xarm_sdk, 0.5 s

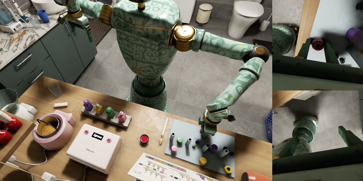R 289 -281 284, 0 0 -100, 0 -100 0, 110. L 339 511 24, 0 1 -100, 95 31 0, 39. Base. Camera 792 431 805, -50 -36 -79, -54 84 -4
right.set_servo_cartesian([288.7, -281.1, 284.3, 180.0, 0.1, 0.0])
right.set_gripper_position(850)
left.set_servo_cartesian([338.5, 511.1, 23.6, -179.9, -0.6, 108.0])
left.set_gripper_position(299)
base.move(0.0, 0.0, 0.0)

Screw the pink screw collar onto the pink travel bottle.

right.set_servo_cartesian([288.8, -281.1, 284.2, 180.0, 0.1, 0.0])
left.set_servo_cartesian([338.9, 511.3, 23.6, -180.0, -0.6, 108.0])
left.set_gripper_position(0)
base.move(0.2, -0.2, 0.0)
